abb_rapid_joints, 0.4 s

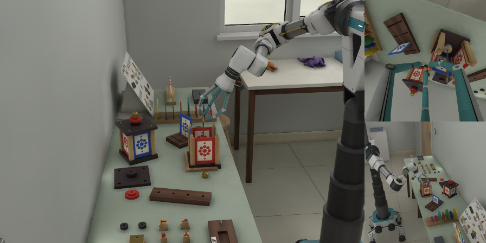R joints 51 58 -79 129 28 -83 -3, 548 -238 188, 50 -11 -86, 22 98 0, 24, tips 0 -18 199, 16 9 199, -16 9 199. Torso joints 502. Base. Camera 708 1389 872, -4 -92 -40, -100 5 -3
MoveAbsJ [50.7,57.5,-79.2,129.4,28.2,-83.1,-3.3], vmax, fine, tool0;
g_MoveTo 23.6;
Set_thumb [0.0,-18.2,199.3];
Set_index [15.8,9.0,199.4];
Set_middle [-15.5,9.5,199.1];
Set_torso [501.7];
Set_base [0.0,0.0,0.0];

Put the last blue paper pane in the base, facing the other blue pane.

MoveAbsJ [49.7,54.9,-76.1,123.0,26.6,-90.9,11.3], vmax, fine, tool0;
Set_thumb [0.0,-18.3,199.3];
Set_index [16.0,8.9,199.3];
Set_middle [-15.0,9.0,199.1];
Set_base [0.0,-0.1,0.0];
